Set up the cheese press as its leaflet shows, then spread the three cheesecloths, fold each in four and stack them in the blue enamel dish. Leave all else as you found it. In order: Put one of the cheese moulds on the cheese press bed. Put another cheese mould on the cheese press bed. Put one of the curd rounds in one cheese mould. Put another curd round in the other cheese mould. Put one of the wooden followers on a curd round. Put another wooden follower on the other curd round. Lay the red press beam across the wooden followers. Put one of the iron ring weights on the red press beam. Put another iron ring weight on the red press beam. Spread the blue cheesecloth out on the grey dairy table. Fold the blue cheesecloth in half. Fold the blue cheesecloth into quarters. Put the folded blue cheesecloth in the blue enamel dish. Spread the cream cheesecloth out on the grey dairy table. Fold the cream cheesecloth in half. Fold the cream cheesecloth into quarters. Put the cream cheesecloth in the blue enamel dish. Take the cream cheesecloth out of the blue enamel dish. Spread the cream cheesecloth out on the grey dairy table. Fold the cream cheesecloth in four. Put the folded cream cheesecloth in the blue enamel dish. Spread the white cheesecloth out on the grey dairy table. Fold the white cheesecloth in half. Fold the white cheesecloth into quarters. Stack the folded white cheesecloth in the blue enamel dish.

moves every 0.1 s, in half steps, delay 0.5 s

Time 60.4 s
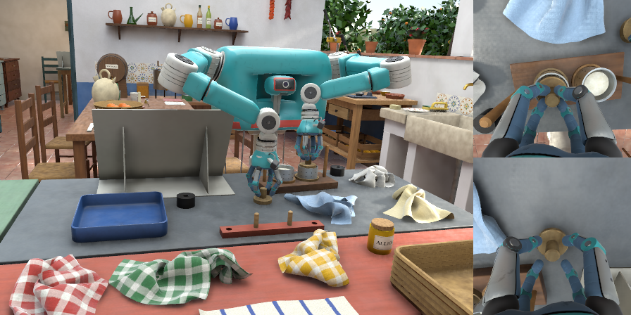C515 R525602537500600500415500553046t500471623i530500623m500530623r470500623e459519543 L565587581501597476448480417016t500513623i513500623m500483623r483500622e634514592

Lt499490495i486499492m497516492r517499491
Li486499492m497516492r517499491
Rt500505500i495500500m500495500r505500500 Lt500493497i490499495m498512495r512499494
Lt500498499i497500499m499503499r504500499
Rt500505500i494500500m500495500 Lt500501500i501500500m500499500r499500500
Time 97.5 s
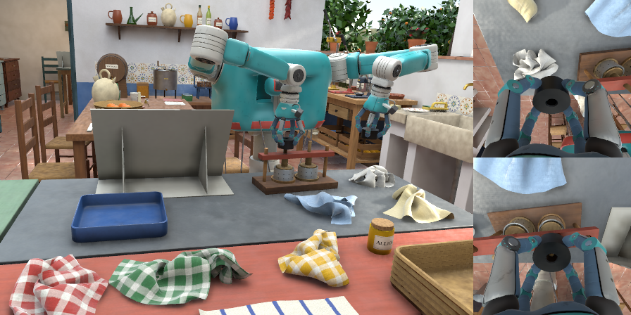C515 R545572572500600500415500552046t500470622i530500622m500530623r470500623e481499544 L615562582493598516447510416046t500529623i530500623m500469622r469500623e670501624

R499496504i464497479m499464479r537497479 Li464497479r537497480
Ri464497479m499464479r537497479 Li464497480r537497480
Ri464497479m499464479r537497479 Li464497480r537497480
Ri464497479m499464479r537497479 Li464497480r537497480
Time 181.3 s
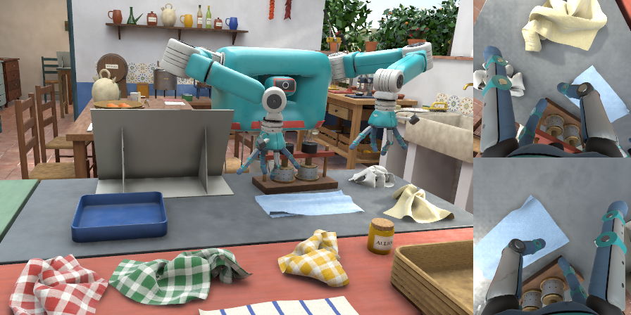C515 R529586530500600501456499590032t500477623i594500610m500523623r404500608e462509543 L614571554500600500523500403026t500520623i590500614m500480623r404500608e657501609

R528506503500464500500
R528506505500464500500
R528504505500464500500
R526504504500464500500
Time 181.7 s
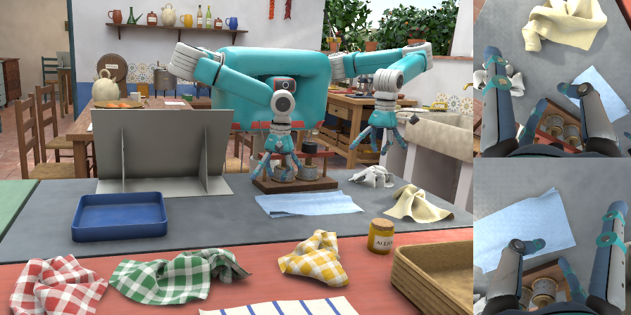C515 R536588531500600500433500574032t500477623i594500610m500523623r404500608e468511542 L614571554500600500523500403026t500520623i590500614m500480623r404500608e657501609

R528506505500464500500
R528506503499464498500
R528504503499464498500
R528504505500464500500
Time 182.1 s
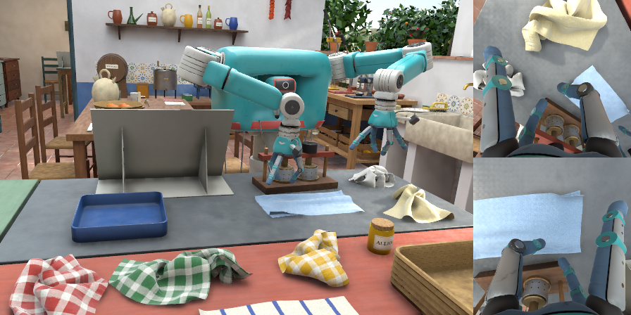C515 R542590531500600500415499553032t500477623i594500610m500523623r404500608e474514542 L614571554500600500523500403026t500520623i590500614m500480623r404500608e657501609

R526506504500464500500
R526506504500464500500
R524504504500464500500
R518502502500464500500
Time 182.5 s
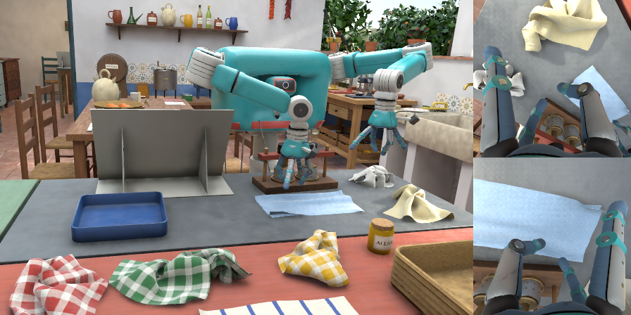C515 R548592532500600500404500528032t500477623i594500610m500523623r404500608e479516543 L614571554500600500523500403026t500520623i590500614m500480623r404500608e657501609

R516504504500464500500
R516508502500466500500
R520518503500474500500
R520534503
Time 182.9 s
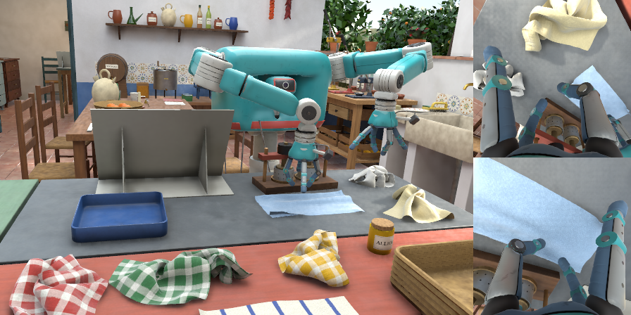C515 R553593532500600500400500502032t500477623i594500610m500523623r404500608e485518543 L614571554500600500523500403026t500520623i590500614m500480623r404500608e657501609

R514546503
R505546503
R501538502499500498500
R500528502
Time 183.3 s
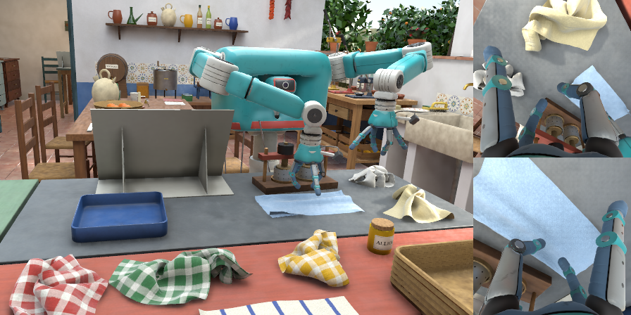C515 R557596532500600501403500478032t500477623i594500610m500523623r404500608e490520544 L614571554500600500523500403026t500520623i590500614m500480623r404500608e657501609

R500516500
R500506502
hold
hold
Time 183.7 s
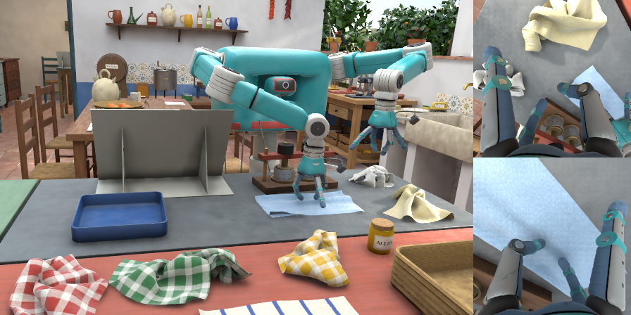C515 R559606533500600501403500476032t500477623i594500610m500523623r404500608e493527546 L614571554500600500523500403026t500520623i590500614m500480623r404500608e657501609

Rt500504500i502500498m500497500
Rm500496500
Rt500504500
Rt500504500m500496500
Rt500504500m500496500
Rt500504500
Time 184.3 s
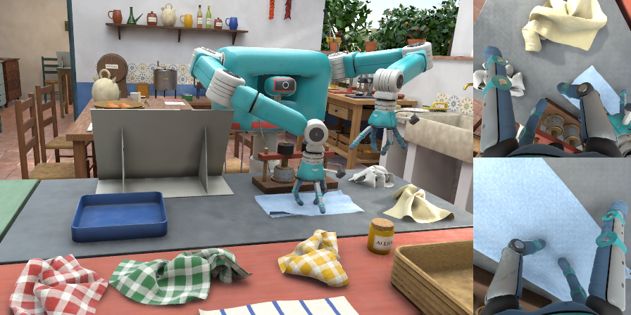C515 R560608533500600500403500476031t500478623i594500610m500522623r404500608e493528546 L614571554500600500523500403026t500520623i590500614m500480623r404500608e657501609

Rt500504500m500496500
Rt500504500m500496500
Rt500504500m500496500
Rt500504500m500496500
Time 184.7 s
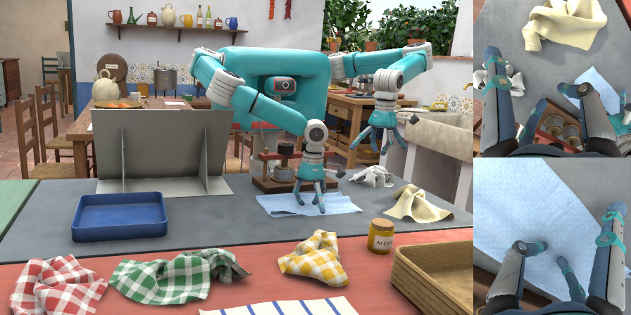C515 R560608533501600500403501476021t500483623i594500611m500518623r404500608e493528546 L614571554500600500523500403026t500520623i590500614m500480623r404500608e657501609

Rt500504500m500496500
Rt500504500m500496500
Rt500504500m500496500
Rt500504500m500496500
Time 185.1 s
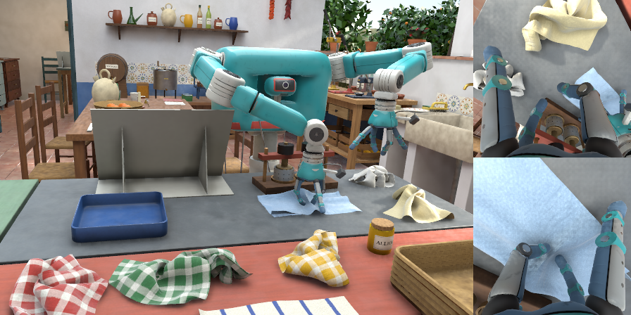C515 R560608533500600500403500476013t500488623i594500611m500514623r404500608e493528546 L614571554500600500523500403026t500520623i590500614m500480623r404500608e657501609

Rt500504500m500496500
Rt500504500m500496500
Rt500505500m500495500
Rm500499500
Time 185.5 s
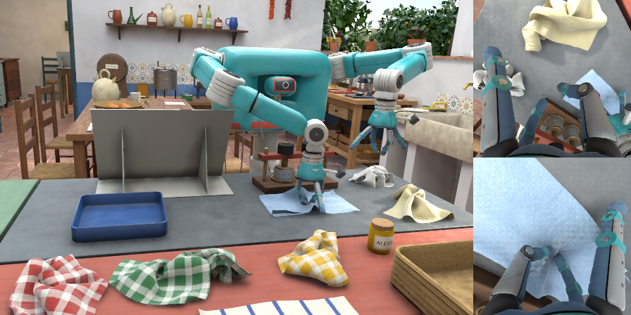C515 R560608533500600500403500477004t500493623i593500611m500510623r404500608e493528546 L614571554500600500523500403026t500520623i590500614m500480623r404500608e657501609

Rt500513492i502500499m500482489r502500502
Rt500524482i499500501m500467474r504500504
Rt500530473i496500503m500458459r505500504
Ri495500504r505500504
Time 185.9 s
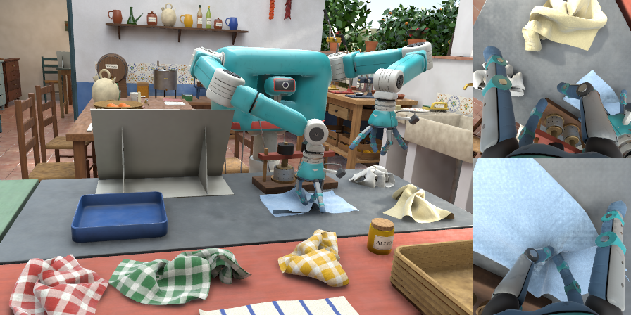C515 R560608533500600500403500476000t500495624i593500611m500509624r404500608e493528546 L614571554500600500523500403026t500520623i590500614m500480623r404500608e657501609

Ri495500504r505500504
Ri495500504r505500504
Ri494500504m500459460r506500504
Ri496500503r506500504
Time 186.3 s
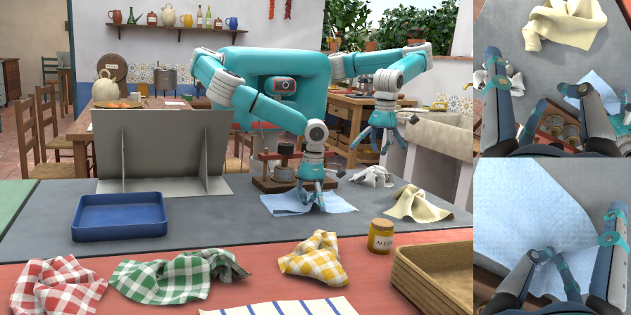C515 R560608533501600500403500476000t500496624i593500612m500509624r407500611e493528546 L614571554500600500523500403026t500520623i590500614m500480623r404500608e657501609

R496494501r505500503
R496484501i498500501r505500503
R498468500i499500500
R500458500r504500502
